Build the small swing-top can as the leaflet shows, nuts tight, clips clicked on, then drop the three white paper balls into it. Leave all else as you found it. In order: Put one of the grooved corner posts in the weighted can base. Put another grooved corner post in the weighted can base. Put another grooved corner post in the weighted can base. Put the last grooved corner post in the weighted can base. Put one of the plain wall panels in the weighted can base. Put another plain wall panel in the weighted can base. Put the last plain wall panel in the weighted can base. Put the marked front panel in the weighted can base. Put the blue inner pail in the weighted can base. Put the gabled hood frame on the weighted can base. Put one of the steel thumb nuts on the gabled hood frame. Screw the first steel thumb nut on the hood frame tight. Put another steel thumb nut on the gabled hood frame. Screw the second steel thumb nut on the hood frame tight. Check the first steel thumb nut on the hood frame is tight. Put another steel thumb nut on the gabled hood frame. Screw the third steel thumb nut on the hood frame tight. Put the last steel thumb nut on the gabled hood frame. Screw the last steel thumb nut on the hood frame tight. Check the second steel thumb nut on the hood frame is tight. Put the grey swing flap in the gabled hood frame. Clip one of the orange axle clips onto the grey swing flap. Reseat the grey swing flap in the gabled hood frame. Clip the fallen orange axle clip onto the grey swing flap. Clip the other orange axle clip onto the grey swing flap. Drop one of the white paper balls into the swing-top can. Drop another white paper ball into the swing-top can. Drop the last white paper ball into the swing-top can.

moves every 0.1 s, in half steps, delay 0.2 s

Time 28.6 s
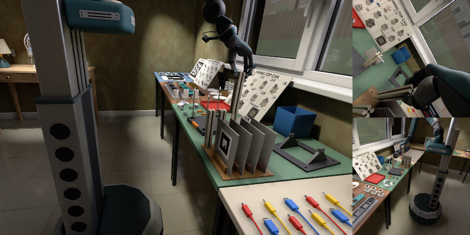C521 R562519424508596474597499526018t515530624i524563625m507564625e500383430

R518458593500480500500
R517474602500478500500t501520493i498491498
R514482607500478500500
R510484610502478501500
R504484613502478501500
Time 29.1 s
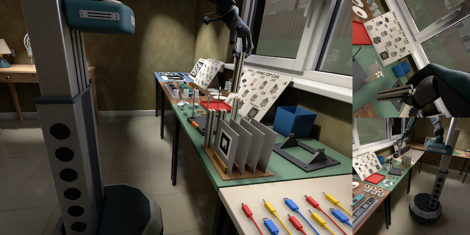C521 R565503442511596474592500540018t515530624i524563625m506564625e490375439

R498484612501476498500t501519494i499492497m500490496
R493484612501478498500t501518494m500491496
R489484611502478501500
R487484610500478500500
R487488606501480498500t501519494
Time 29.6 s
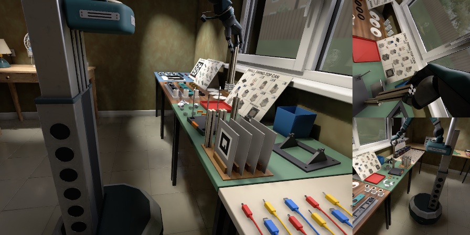C521 R567498471517596477581500559018t515530624i523563625m507563625e488375450

R489510584503484499500
R491534555502490501500t502520493i499491497m499490496
R495548529
R498548511
R496530502
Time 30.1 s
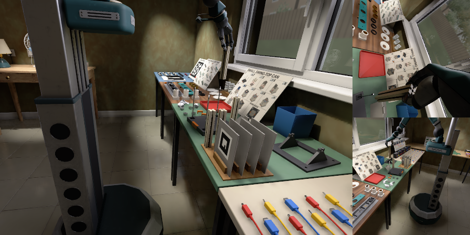C521 R564499497520596481569500572018t515530624i523563625m507564625e488378460

R497510501
hold
hold
Rm499489496
hold
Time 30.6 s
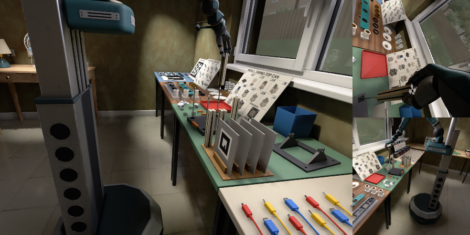C521 R564506499520596482569500573018t515530624i524563625m507564625e492382462

hold
R497502498501500498500
R495506497504502498500
R497508498
R500508500
R500508500
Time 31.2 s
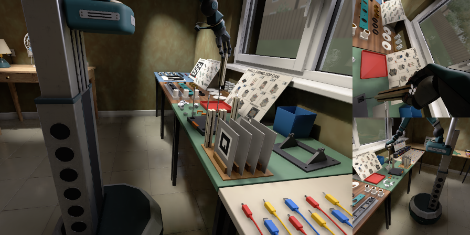C521 R563506499521596482569498573018t515530624i524563625m506564625e492382462

R500508500
R500506500
R500506500
hold
hold
